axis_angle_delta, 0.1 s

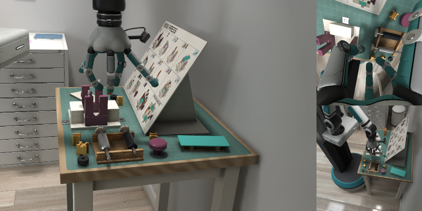R 451 -2 147, 3 0 -100, -39 -92 -1, 37, tips 0 -29 146, 111 -36 131, 15 20 146, -14 20 146, -113 -36 129. Base. Camera 584 -826 411, -1 94 -35, 100 3 7

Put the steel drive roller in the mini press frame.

position: 0.3 -2.5 -0.5; rotation: 0.00 -0.06 -1.00 7.0; gripper: 3.3; thumb: 0.0 0.5 -0.1; index: -0.1 0.0 0.1; middle: -0.2 -0.2 -0.1; ring: 0.1 -0.2 -0.1; little: 0.2 0.1 0.2
base: 0.0 0.0 0.0
